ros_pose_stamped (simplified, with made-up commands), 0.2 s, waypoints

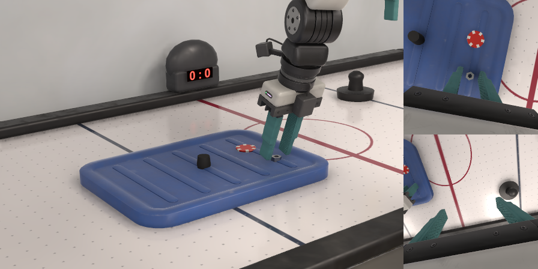R 653 -165 279, 0 0 -100, 0 -100 0, 110. L 726 104 42, 33 0 -94, 0 -100 0, 36. Camera -170 882 454, 79 -54 -31, -57 -82 -2
right_pose: {position: {x: 0.6533, y: -0.1648, z: 0.2790}, orientation: {x: 1.000, y: 0.000, z: -0.001, w: 0.000}}
right_gripper: {position: 0.1100}
left_pose: {position: {x: 0.7262, y: 0.1045, z: 0.0419}, orientation: {x: -0.986, y: -0.002, z: -0.170, w: 0.000}}
left_gripper: {position: 0.0357}

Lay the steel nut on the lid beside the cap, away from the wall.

right_pose: {position: {x: 0.6531, y: -0.1647, z: 0.2791}, orientation: {x: 1.000, y: 0.000, z: 0.000, w: 0.000}}
left_pose: {position: {x: 0.7276, y: 0.1040, z: 0.0365}, orientation: {x: -0.985, y: -0.002, z: -0.171, w: 0.000}}
